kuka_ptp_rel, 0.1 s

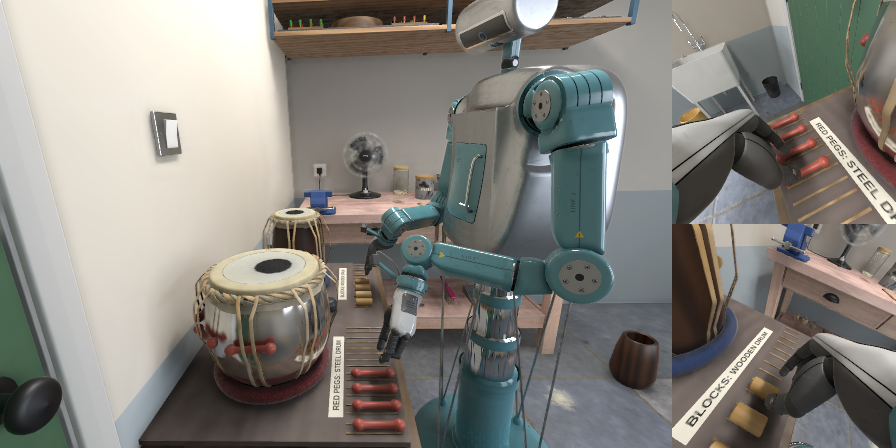R joints 5 10 -41 100 -26 -102 136, 361 -174 74, 35 11 -93, -3 -99 -13, 19, tips 15 23 124, 15 71 125, 6 43 74. L joints -3 18 -27 108 -24 -93 127, 368 270 82, 39 -10 -92, 0 -99 11, 10, tips 15 -29 125, 16 -65 125, 6 -43 74. Torso joints 426. Base. Camera 449 854 526, 1 -96 -27, -100 -1 -3

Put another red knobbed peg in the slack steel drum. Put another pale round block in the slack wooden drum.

R: PTP_REL {A1 -0.02, A2 -0.02, A3 0.00, A4 -0.07, A5 -0.02, A6 0.07, A7 0.04}
L: PTP_REL {A1 0.34, A2 -0.30, A3 -0.81, A4 -1.10, A5 -0.97, A6 -0.19, A7 -0.27}
L: GRIP(10.3)
